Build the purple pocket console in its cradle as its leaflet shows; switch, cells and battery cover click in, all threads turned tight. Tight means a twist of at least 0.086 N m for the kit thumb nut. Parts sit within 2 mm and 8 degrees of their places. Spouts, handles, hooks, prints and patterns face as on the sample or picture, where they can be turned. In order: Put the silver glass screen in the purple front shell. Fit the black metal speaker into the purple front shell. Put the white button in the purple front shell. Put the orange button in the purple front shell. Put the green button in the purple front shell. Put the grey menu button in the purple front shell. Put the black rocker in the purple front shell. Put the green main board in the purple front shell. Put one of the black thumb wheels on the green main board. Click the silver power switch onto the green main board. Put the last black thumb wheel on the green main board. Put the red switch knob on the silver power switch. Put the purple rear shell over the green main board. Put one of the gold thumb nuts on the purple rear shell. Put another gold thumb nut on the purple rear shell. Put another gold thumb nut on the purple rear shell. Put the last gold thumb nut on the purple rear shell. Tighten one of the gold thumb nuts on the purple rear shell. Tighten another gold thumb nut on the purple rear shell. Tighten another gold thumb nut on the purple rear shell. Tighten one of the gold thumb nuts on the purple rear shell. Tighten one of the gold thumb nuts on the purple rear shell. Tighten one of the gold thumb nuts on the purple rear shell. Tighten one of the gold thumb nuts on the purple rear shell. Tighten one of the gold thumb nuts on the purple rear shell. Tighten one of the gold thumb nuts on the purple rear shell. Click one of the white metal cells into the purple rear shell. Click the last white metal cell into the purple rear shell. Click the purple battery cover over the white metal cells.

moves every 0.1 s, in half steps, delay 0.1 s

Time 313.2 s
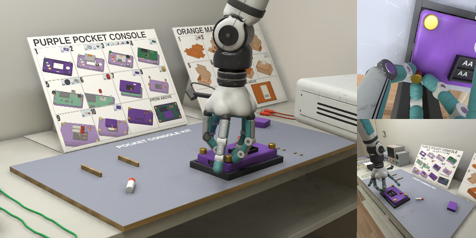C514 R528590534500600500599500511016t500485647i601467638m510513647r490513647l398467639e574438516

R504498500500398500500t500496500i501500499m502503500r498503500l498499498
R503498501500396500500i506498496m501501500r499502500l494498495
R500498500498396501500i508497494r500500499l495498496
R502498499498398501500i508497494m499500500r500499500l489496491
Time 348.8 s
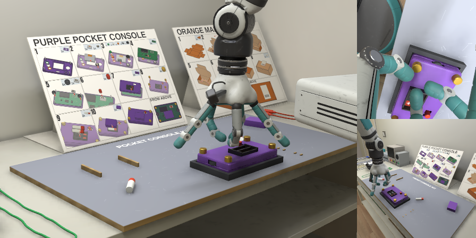C514 R528584534500600500475500597020t500481631i612463630m510514631r490514632l391465633e579435514

R503522501500416500500
R502524499501444502500i502499497
R502522499501470502500
R503512501500488500500
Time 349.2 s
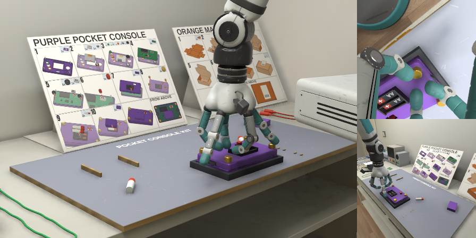C514 R528588534500600500431500573022t500481633i611464631m511515632r489515633l391465633e576437516

hold
hold
R503500498i504499496
R503508498
R502514499
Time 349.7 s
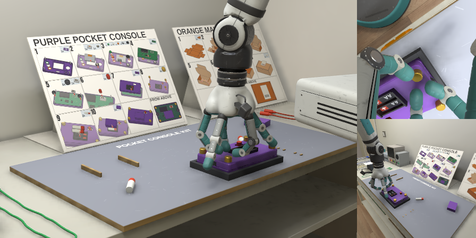C514 R528590534500600500428500569022t500481633i609464632m511515632r489515633l391465633e574438516

R500516500
R502514499
R503508501
hold
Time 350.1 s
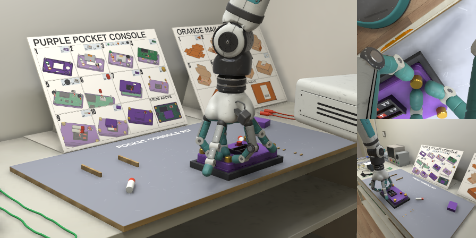C514 R528593534500600500428500569022t500481633i610465632m511515632r489515633l391465633e571440517

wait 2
Rt500503500i503499497m498498500r502497500
Rt500505500m497496500r503496500
Rt500505500r503496500
Rt500505500m497496500r503496500
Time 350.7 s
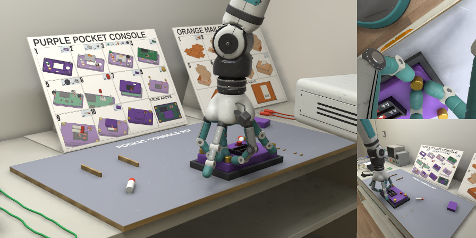C514 R528594534500600500428500569018t500483633i609465632m510514633r490514633l391465633e570440518

Rt500505500m497496500r503496500
Rt500504497m497497497r503497497l497499497
Rt500513488i501500499m492489489r508490489l499499499
Rt500521478i498501502m488483480r512483480l502500502
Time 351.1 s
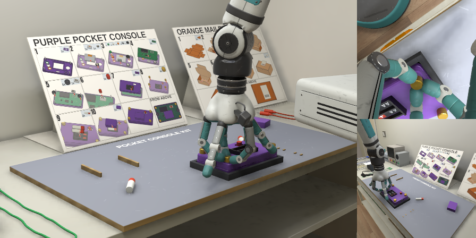C514 R528594534500600500428500569011t500487634i609465632m508511634r492511634l391465633e571440518

Rt500522477i495501504m487482479r513482479l505501504
R502498499498502501500t500523477i494502504m486481479r514481479l506502505
R502498499498508501500i494502504l506502504
R502498499500514500500i494502504l505502503
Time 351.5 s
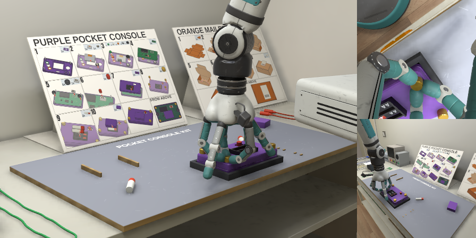C514 R528594534500600499429500570010t500488632i603467637m508511632r492511632l396466637e570440518

R502498499500534500500i493502504l504501502
R502498499500562500500i493502504l506502504
R503498501500582500500i493502504l507502504
R503498501500588500500i493502504
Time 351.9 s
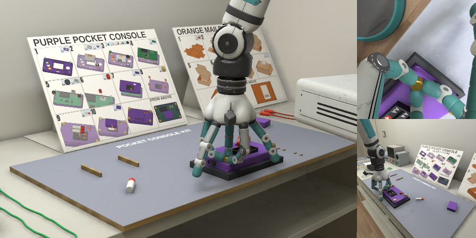C514 R528594534500600500456500590010t500488632i596469642m508511632r492511632l402468641e570440518

R502498499500590500500
R502498499500590500500l504502502
R502498499500590500500
R503498501500590500500
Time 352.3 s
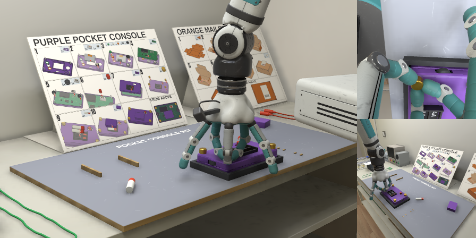C514 R528594534500600499522501598010t500488632i590471645m509511633r493511632l408470644e570440518

R501498502500590500500
R500498500500590500500t500523476m483482478r511480479l502500501
R499498503500570500500
R501498502500534500500m480483478
